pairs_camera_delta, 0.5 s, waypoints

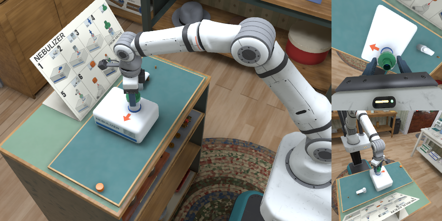R -113 -51 1241, -1 62 79, -3 -79 62, 58. Camera 1105, -1 -62 -79

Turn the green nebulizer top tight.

position x=+0 y=+0 z=+0 rotation rx=+0.4 ry=-35.1 rz=-44.5
